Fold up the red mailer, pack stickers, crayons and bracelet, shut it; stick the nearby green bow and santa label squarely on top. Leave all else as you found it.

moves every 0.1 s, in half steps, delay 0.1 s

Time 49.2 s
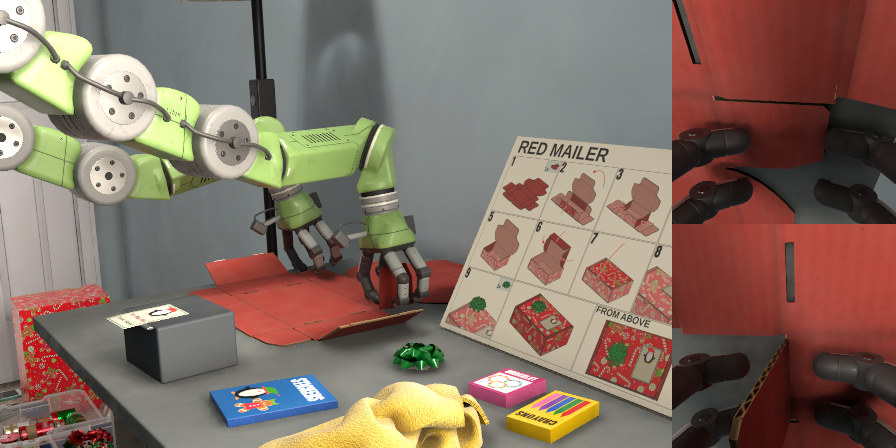C511 R518599599513599489453516587037t519472630i518525629m482527631r482472630e456526552 L486597659533594504456512589043t518531631i518472630m482472631r482528630e401543615

Ri500511507 L508506486t500492499
Ri500512507 L507506484
Lt500491498
Ri500514507 L506506489t500490498
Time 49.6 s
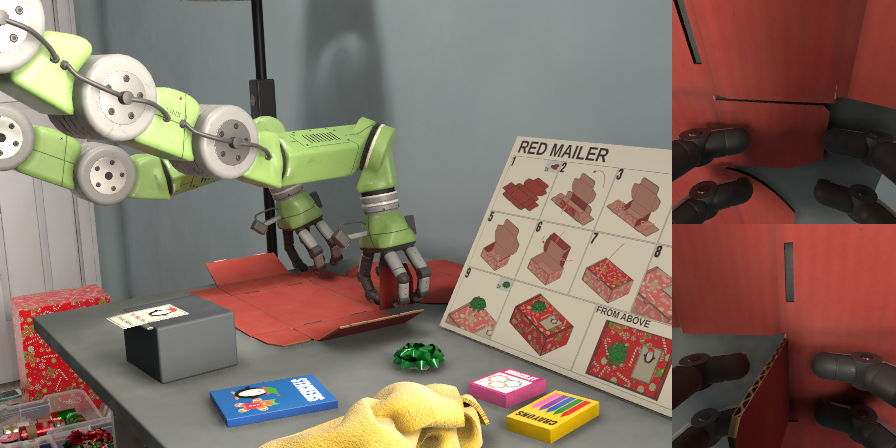C511 R518599598513599489453516587037t519472630i518525629m482527631r482472630e456526551 L487597659533594504456512589043t518531632i518472630m482472631r482528630e402543615

Ri500515508 L504502489
Rm500504501 L504498489t500489497
Ri500516508 L505496491t500488496
Ri500517508 L505492491
Ri500518508 L506486489t500487495
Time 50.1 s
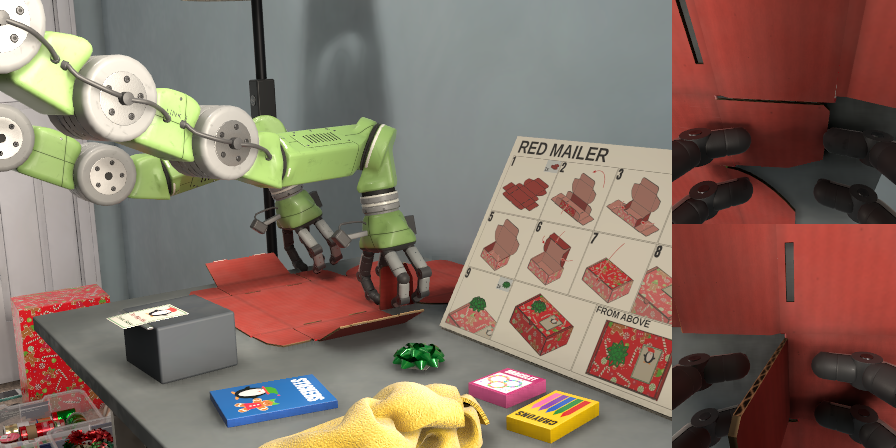C511 R518599598513599489453516587037t519472630i518525629m482528631r482472630e456527551 L487597659533594504456512589043t518531633i518472630m482472631r482528630e401543615

L506482489t500487494
Ri500519508 L508480486
Ri500520508 L508484486t500487494
hold
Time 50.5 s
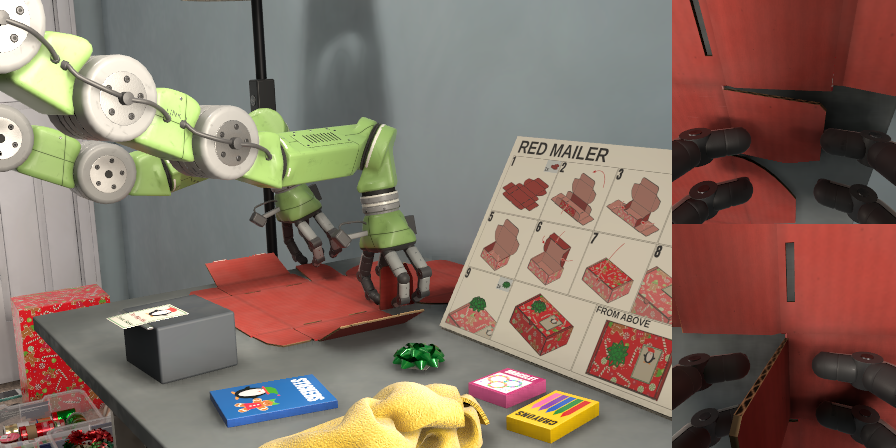C511 R518599598512599489453516587037t519472630i518525630m482528631r482472630e456526551 L487593659533594504456512589041t518529631i518472630m482472631r482528630e402542615

R493524493i500521508 Lt500488495
Rm500502501
Ri500521508
Ri500522508
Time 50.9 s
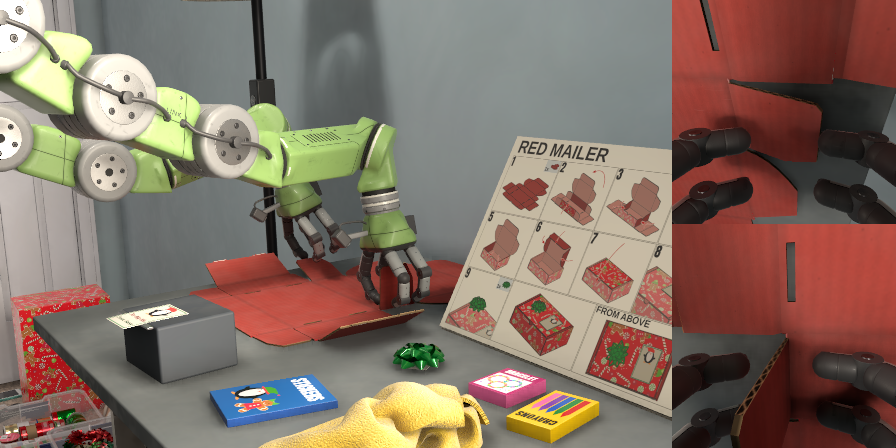C511 R518599598512599489453516587038t519472630i518525630m482529631r482472630e456526551 L487592659533594504456512589040t518528630i518472630m482472631r482528630e402541615

L506504487
Rm500501500 L509494482496498499500t500489497
Ri500523507 L512482476491500495500
L512478474482504489500
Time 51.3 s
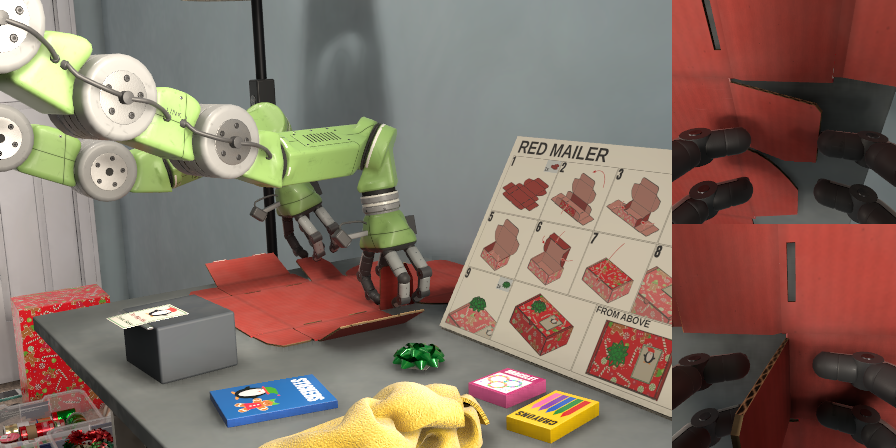C511 R518599598512599489452516587038t519472630i518525630m482529631r482472630e456526551 L487591658533594503456512589039t518527629i518472630m482472631r482528630e402541615

L512486476471508485500t500490498e495500519
Ri500523507m500500501e494506501 L508498476464512482500
Ri500523507m500499500 L506504477464512482500t500495502
Rm500498500 L506510479464512482500t500500504
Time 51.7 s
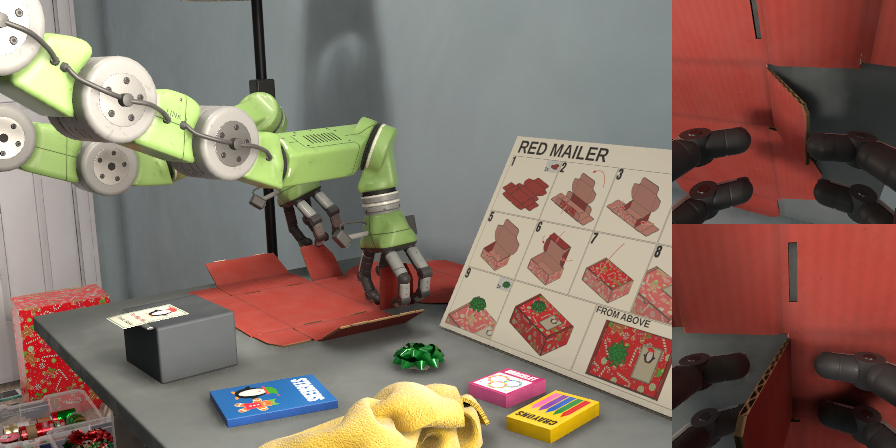C511 R518599598512599489453516587039t519472630i518526630m482530631r482472630e456526551 L489585655542590487464530588031t518519625i518472630m482472631r482528630e402539619

Ri500523507 L506512479464510482500t501504506
L508512474464510482500t501508508
L509512470466510482500t501512510
L517500469475508484500t501510507
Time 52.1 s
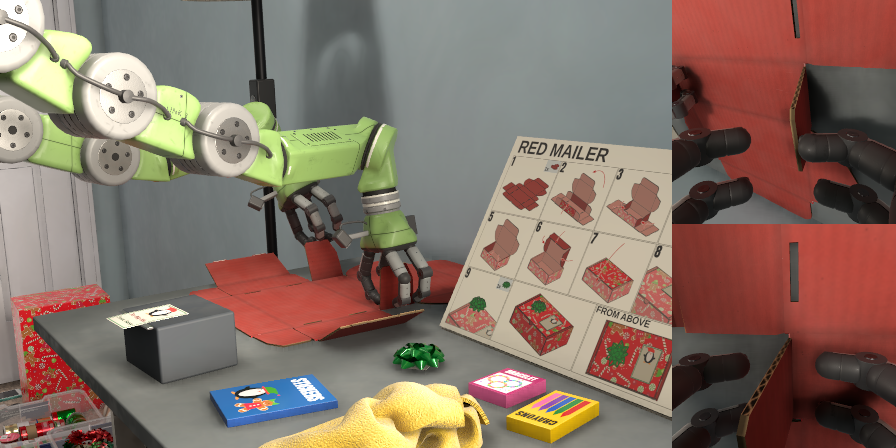C511 R518599598512599489453516587039t519472630i518527630m482528631r482472630e456526551 L490584651549579462476554581031t519519627i518472630m482472631r482528630e401537624

L519492468t500507504
L522498462507498503500t500504502
L524508461520492511500t499499499i500502500m500503500r500497500
L524518463524490512500t499503498i500505500m500505500r500495500
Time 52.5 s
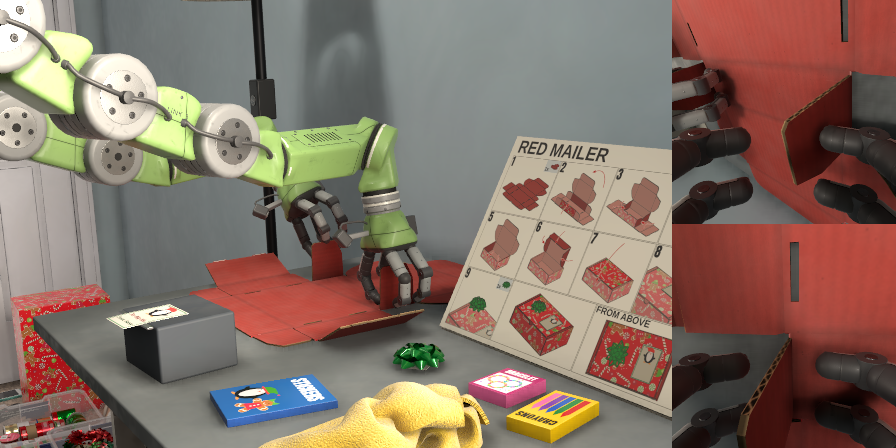C511 R518599598512599489452516586039t519472630i518527629m482528631r482472630e456526551 L494584644552572454481562576042t519530634i518472630m482472631r482528630e402537624

L521526470522492512500m500505500
L514530477516494509500i500505500m500504500r500495500
L511532482511494506500t500499498i500501499m500502499r500498499
L508528486507496503500t500495498i500505498m500506498r500495498
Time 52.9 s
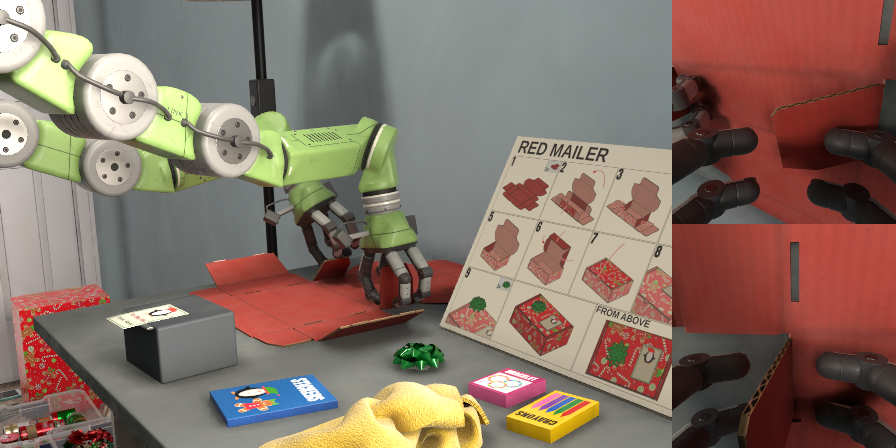C511 R518599598512599489452516587040t519472630i518527629m482528631r482472630e456526551 L498588638548582468473549583040t519532632i518476630m482477631r482524630e403540616

L507520491504498501500t500492497i500509496m500510496r500491496
L503508495504498501500t500490497i500513495m500513495r500487495
L500494500507498505500t500492498
L497476507516494509500t500497500i500502500m500501500r500499500
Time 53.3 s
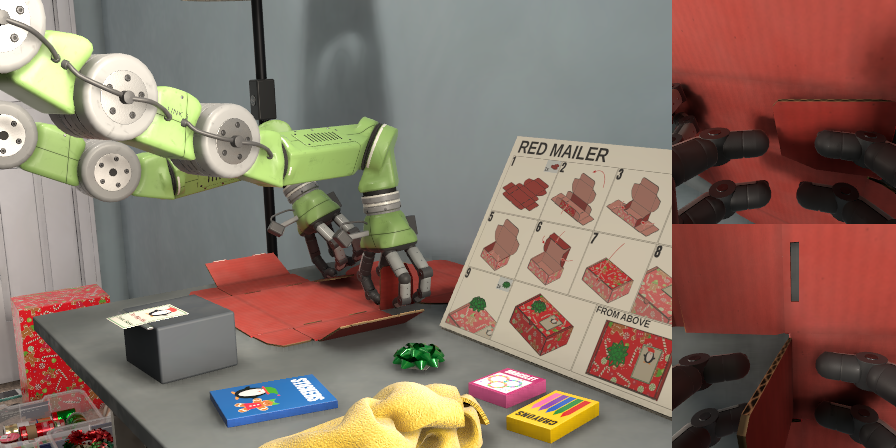C511 R518599598512599489452516586039t519472630i518527629m482528631r482472630e456526551 L499593636547584473469544585023t518524628i518485627m482486627r482514627e404542614

L495464515527490516500t500504503i500490504m500489504r500511504
L487468529534488518500t500507503i500483505m500483505r500517505e509494484
L482478538531488517500t500507502m500485504r500515504e508496488
L487490529520492511500t500504502e505498495
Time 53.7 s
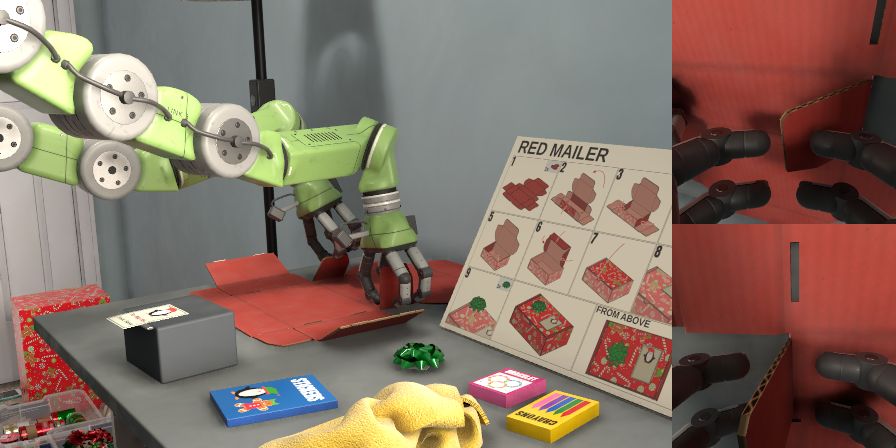C511 R518599598512599489452516586040t519472630i518527629m482528631r482472630e456526551 L498587640540591491461526588027t518524630i518481629m482481629r482519629e405540611

Ri500522507 Le504496499
Lt500499500r500501500
L500502500t500499499
R491522497498502498500i500521508 L496498501498500502500
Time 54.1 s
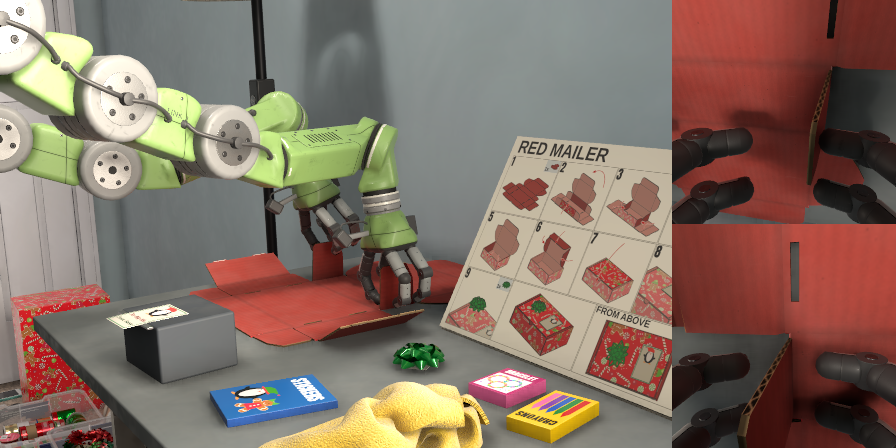C511 R518599598512599489452516586039t519472630i518527629m482528631r482472630e456526551 L496586643536593500457516589039t519528632i518473630m482473631r482528631e405540610

R491512497506502497500 L474480501497500507500
R489502498516500497500 L449460499495502509500
R489492496520498497500 L437458491498510511500
R491484495520498497500i500515504 L438464482500522510500
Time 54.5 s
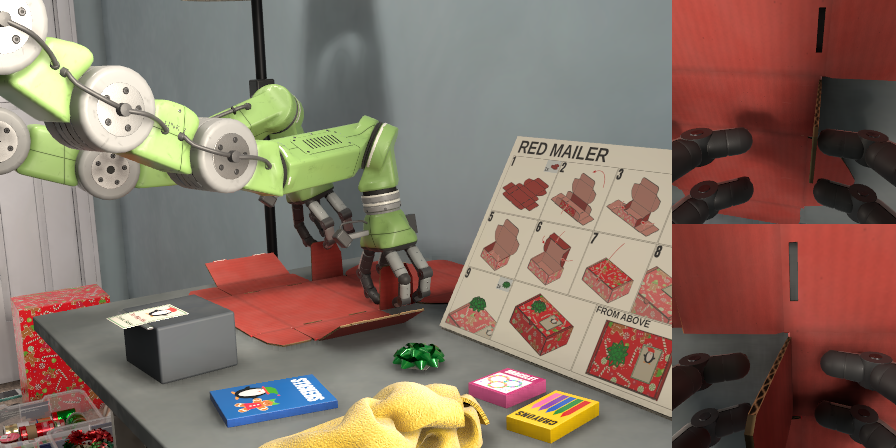C511 R518598598512599495452510587045t519472630i518533633m482528631r482472630e454532548 L491582643532595498457516589039t519528630i518473630m482472631r482528631e403540610

R493478495520498499500i500507502 L443480473502534510500
R495472497522498498500i500493498 L447490467504542510500
R497472496522498498500i500484495 L449496462506548509500
R498476498520498499500t500502500i500491497m500497500r500502500 L449496462508548509500
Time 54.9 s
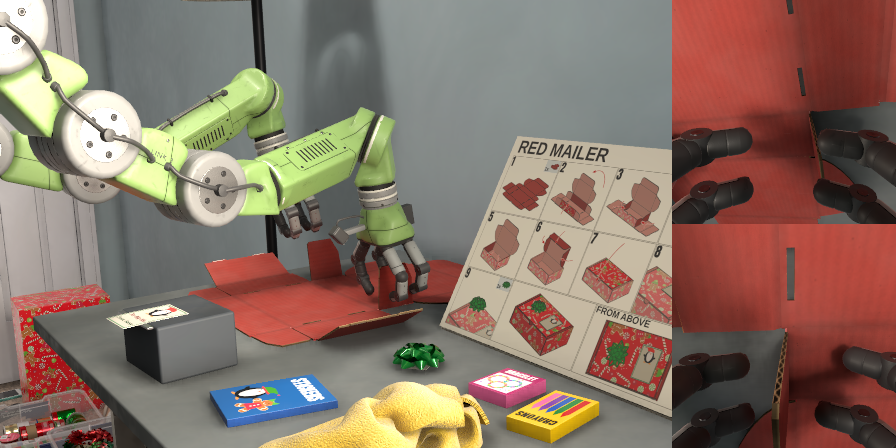C511 R517594598513599508451499587058t519472630i518546637m482528631r482472630e451540541 L480577640527596495472513595039t519528630i518473630m482472631r482528631e398541608

R498484498512498500500t500505500i500492496m500495500r500505500 L449498462506548509500e481510485
Rt500505500i500495497m500495499 L451498462506548509500e485510484
Ri500495498m500495500r500505500 L452500460506548509500
Ri500496499m500495500r500505500 L454504459510548508500
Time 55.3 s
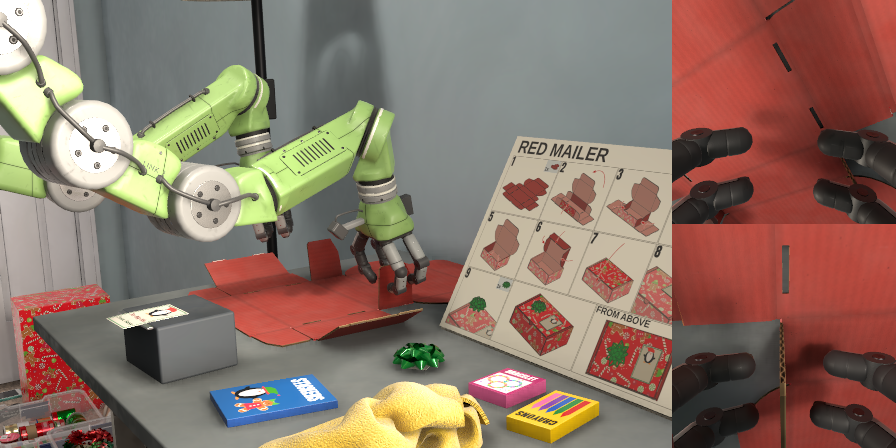C511 R517590598513597519450490586041t519475630i518532632m482524631r482475630e450543538 L470576632519598492504508600039t519528630i518473630m482472631r482528631e393543604

Ri500495500m500495500r500505500 L458506459515546504500
Rt500501500i500495500m500495500r500504500 L462506458520544497500e459524464
Rt500502500i500495500m500495500r500505500 L462508458523542492500
Rt500503500i500495500m500495500r500504500 L464512458523540492500
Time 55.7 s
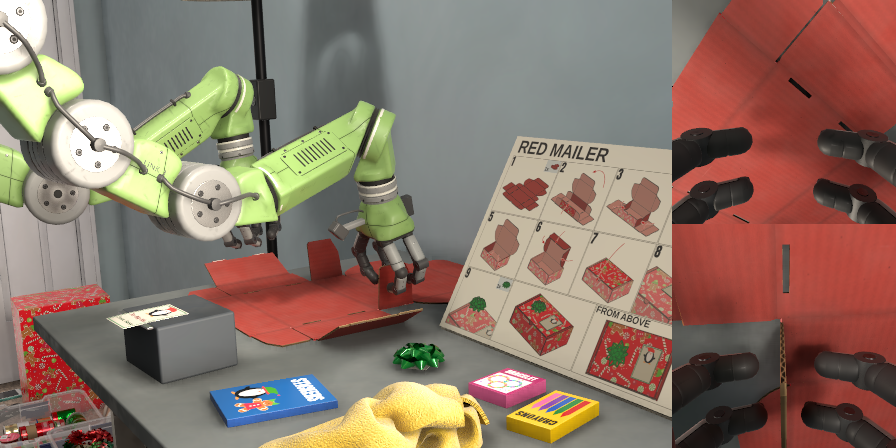C511 R517590598513597519450490586032t519478630i518526631m482518630r482481630e450543538 L460577623515599497540497592039t519528630i518473630m482472631r482528631e386547597

Rt500504500i500495500m500495500r500504500 L466514457523540492500
Rt500504500i500495500m500495500r500505500 L468514459523540492500
Rt500504500i500495500m500495500 L468514459523540492500
Rt500504500i500495500m500495500r500505500 L468514459523540492500
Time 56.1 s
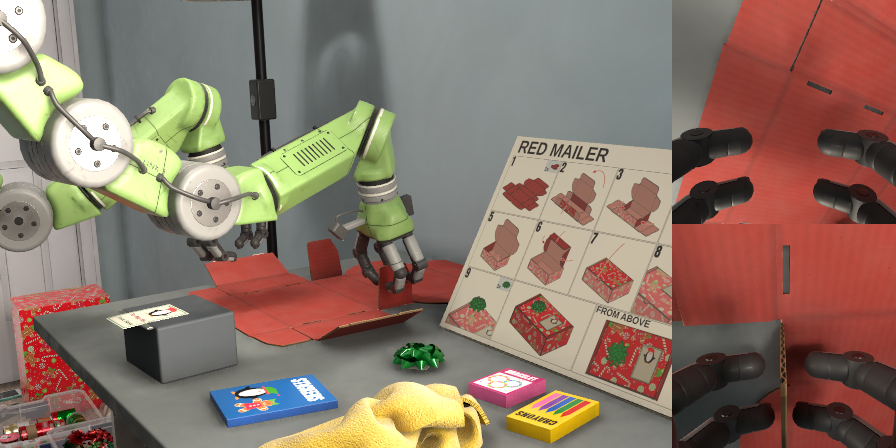C511 R517590598513597519450490586024t519481631i518521631m482513631r482486630e450543538 L454579616521597508561481577039t519528630i518473630m482472631r482528631e374556590

Rt500504500i500495500m500495500r500505500 L466514459523540492500
Rt500504500i500495500m500495500r500505500 L469512461521538492500
Rt500504500i500495500m500499500r500500501 L479508475513524496500
Rt500504500i500495500m500500499r500499500 L492504491506510499500
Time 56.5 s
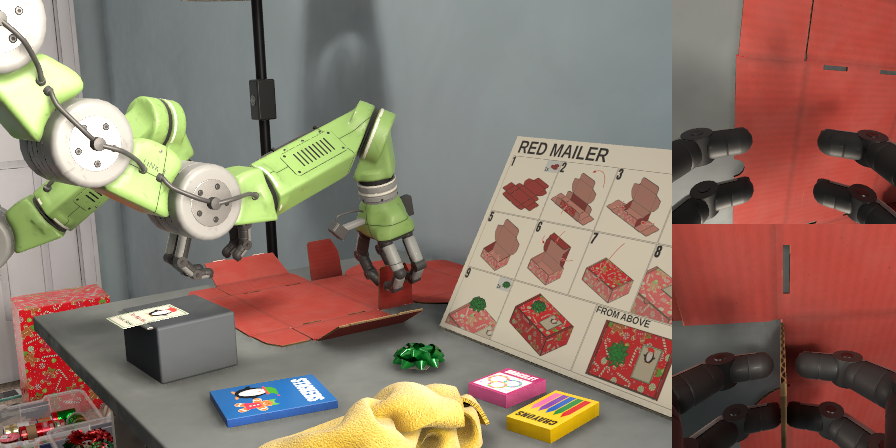C511 R517590598513597519450490586011t519487631i518514631m482507631r482491631e450543538 L447582607532593517579464549039t519528630i518473630m482472631r482528631e361562585

Rt500504500i500495500
Rt500505500i500495500
Rt500505500i500495500 L498498498
Rt500501499i500498499m500497499r500503499
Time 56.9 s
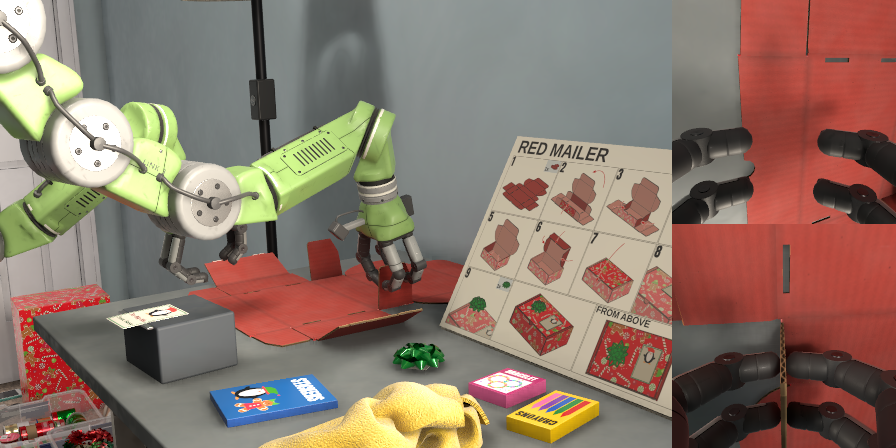C511 R517591598513597519450490586001t519492631i518509631m482508631r482490631e450543538 L447583606533593518581462544039t519528630i518473630m482472631r482528631e359563585

R498486498t500503496i500493495m500492495r500508495 L498502498501500496500
R500466500t500506494i500489492m500488492r500512493 L498510498506500489500
R500448500t500507495i500489492m500488493 L496514499509500482500
R498442498 L493514497509500480500
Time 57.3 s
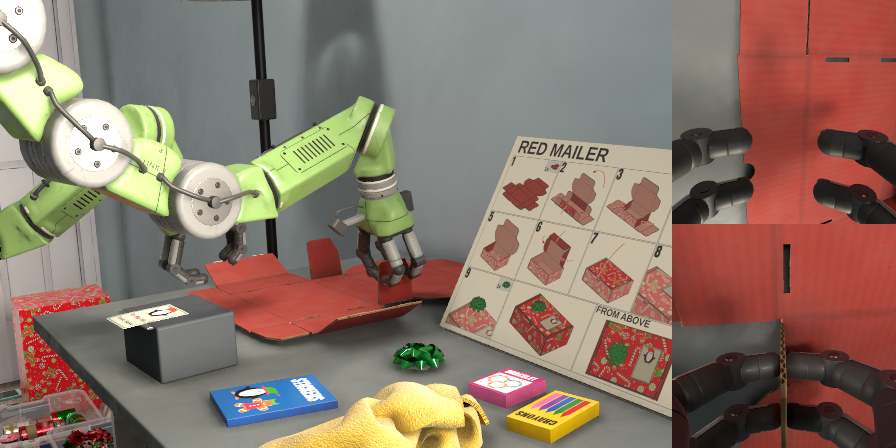C511 R517588598513597519450490586000t519493630i518507630m482506630r482492630e450542538 L447584606536591520580459544039t519528630i518473630m482472631r482528631e357564584

R498442498 L494512499511500480500
R498442498 L494514499511500482500
R500456500 L496518499508500486500
R500478500 L498526500505500493500
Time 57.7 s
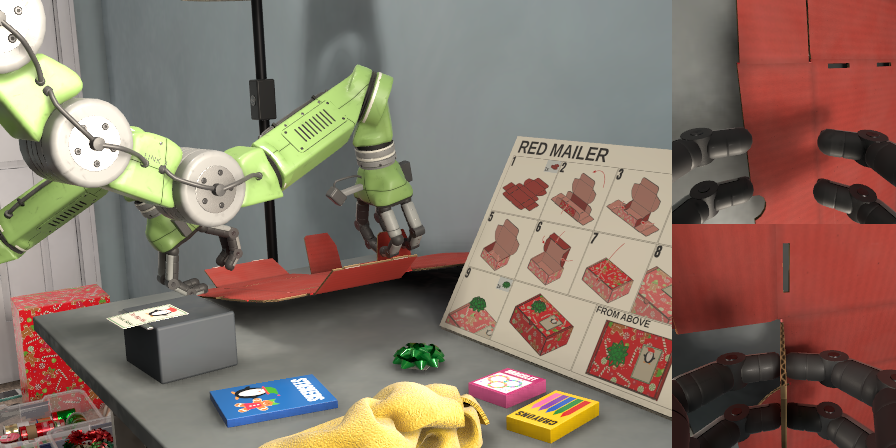C511 R517576598514597519450490586000t519493630i518507630m482506630r482492630e452538539 L446587606548584526574446540039t519528630i518473630m482472631r482528631e346566583

L504528501
L507526503
L511518506500500498500
L518508509
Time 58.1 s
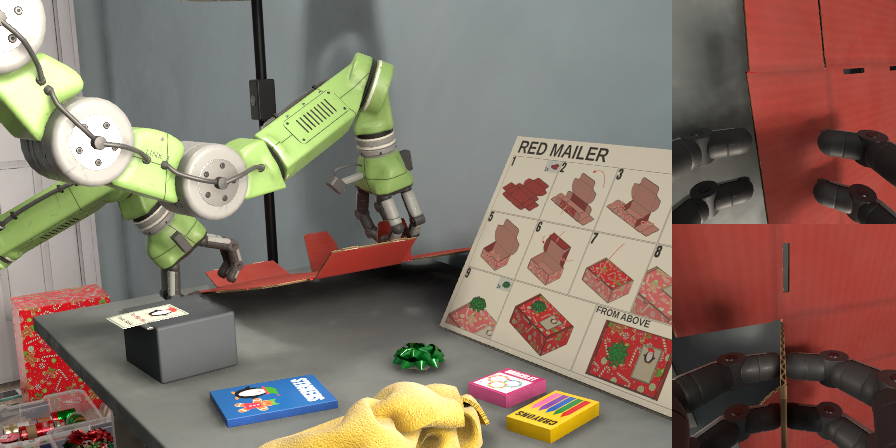C511 R517573599513597519450490586000t519493630i518507630m482506630r482492630e452537540 L447591606550582528572443539039t519528630i518473630m482472631r482528631e343567583

L522500512
L522498512
R498510498 L518498509
R498532498
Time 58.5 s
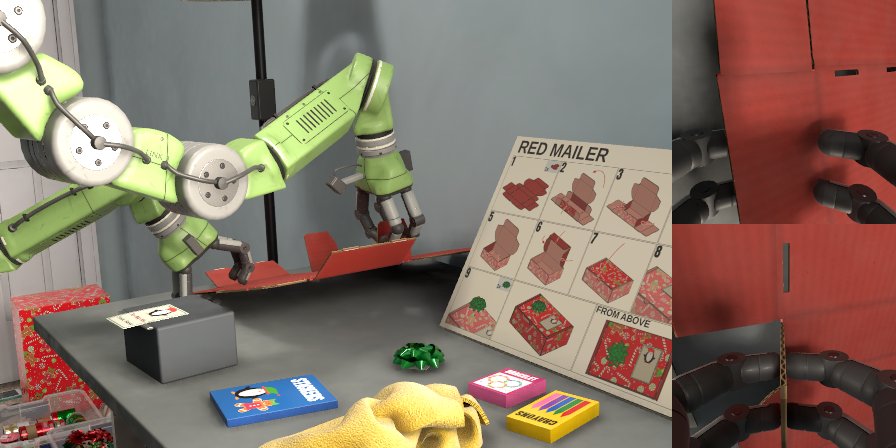C511 R517573599513597519450490586000t519493630i518507630m482506630r482492630e452537540 L451593609551582528572442539039t519528630i518473630m482472631r482528631e347567583

R498550498
R498554498
R498550498 Li500500501
R498542498
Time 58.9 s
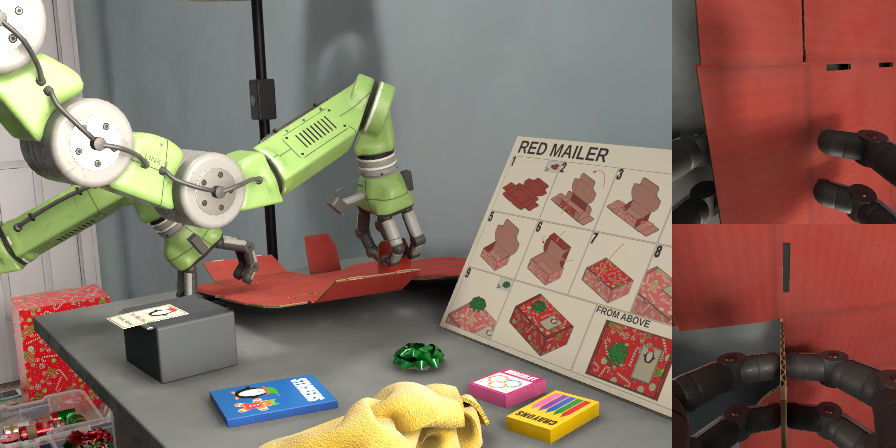C511 R517582599513597519450490586000t519493630i518507630m482506630r482492630e451540539 L452593609551582528572442539039t519528630i518472630m482472631r482528631e348567583

R498526498t500503498i500495497m500494497r500506497
R498510498t500500501i500499500m500499500r500501500
Rt500499500i500501500m500501500r500499500
Rt500498500i500502500m500502500r500498500 Li500500499m500500499
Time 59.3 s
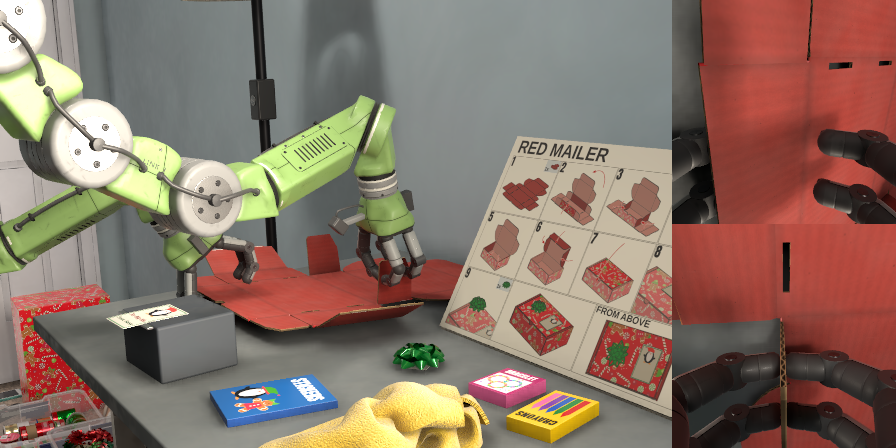C511 R517589598513597519450490586000t519492630i518507630m482507631r482492630e450542538 L452593609551582528572442539039t519528630i518472631m482472631r482528631e348567583

Rt500498499i500502499m500502499r500498499
Rt500497499i500503499m500503499r500497499
Rt500495500i500505500m500506500r500496500
Rt500496501
